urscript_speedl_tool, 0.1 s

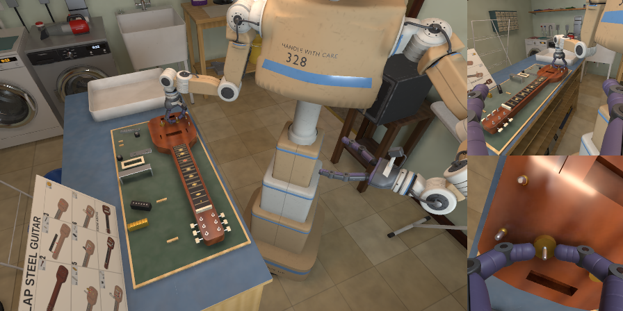R -284 832 1057, 0 100 0, -67 0 -74, 18, tips 0 -18 129, 0 17 130. L 271 516 503, -79 7 60, 61 0 80, 126, tips 0 75 146, 0 -74 147. Base. Camera 888, 0 71 70, 100 1 0

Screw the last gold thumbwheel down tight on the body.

speedl(in_tool([0.009, 0.002, 0.000, 0.01, 0.01, -0.03]), a=5) # right
rq_move(248) # right
set_thumb([0.000, 0.000, 0.000]) # right
set_index([0.000, 0.000, 0.000]) # right
speedl(in_tool([0.000, 0.000, 0.000, 0.00, 0.00, 0.00]), a=5) # left
rq_move(0) # left
set_thumb([0.000, 0.000, 0.000]) # left
set_index([0.000, 0.000, 0.000]) # left
set_base([0.000, 0.000, 0.00])
